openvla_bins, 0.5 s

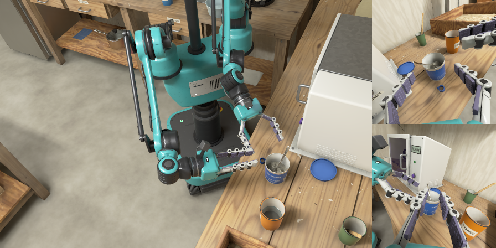R 197 107 1006, 98 -13 15, 20 75 -64, 30. L 272 72 1085, 42 89 -19, -90 40 -16, 100. Camera 1014, -13 -63 -77

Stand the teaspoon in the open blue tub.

128 128 128 128 128 128 67 128 127 127 128 128 128 220
